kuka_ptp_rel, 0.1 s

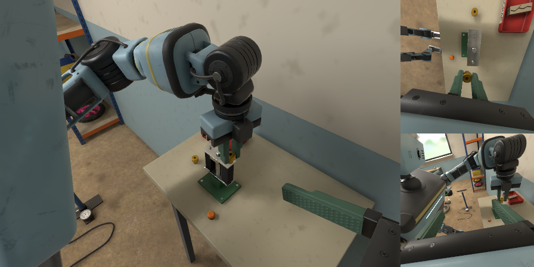R joints 87 33 -10 114 -56 89 -19, 389 -139 325, -20 94 -29, 98 21 0, 110. L joints 137 20 -88 87 -74 98 157, 515 63 180, 1 0 -100, 100 -4 1, 20. Torso joints 367. Base. Camera 303 -190 541, 37 65 -67, 84 -54 -7

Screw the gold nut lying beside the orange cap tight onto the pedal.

R: PTP_REL {A1 -0.20, A2 0.07, A3 0.12, A4 0.08, A5 0.06, A6 0.02, A7 -0.07}
L: PTP_REL {A1 -0.11, A2 0.58, A3 -0.32, A4 0.14, A5 -0.19, A6 -0.23, A7 2.08}
L: GRIP(0.3)
